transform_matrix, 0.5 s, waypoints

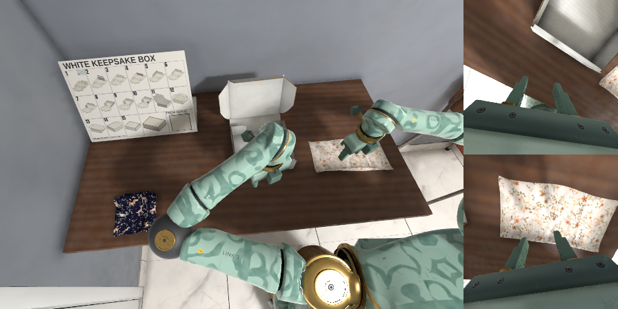R 515 19 70, 4 0 -100, 41 -91 2, 50. L 398 326 135, 4 0 -100, 41 -91 1, 50. Base. Camera 121 408 764, 50 2 -87, -1 -100 -2
right matrix: 0.910 0.412 0.041 0.515 0.412 -0.911 -0.003 0.019 0.036 0.020 -0.999 0.070; gripper: 0.050
left matrix: 0.913 0.406 0.037 0.398 0.406 -0.914 0.003 0.326 0.035 0.012 -0.999 0.135; gripper: 0.050
base: 0.000 0.000 0.000

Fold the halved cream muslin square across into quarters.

right matrix: 1.000 0.009 -0.003 0.526 0.009 -1.000 -0.024 0.092 -0.003 0.024 -1.000 0.035
left matrix: 1.000 -0.001 0.000 0.360 -0.001 -1.000 0.004 0.436 0.000 -0.004 -1.000 0.125
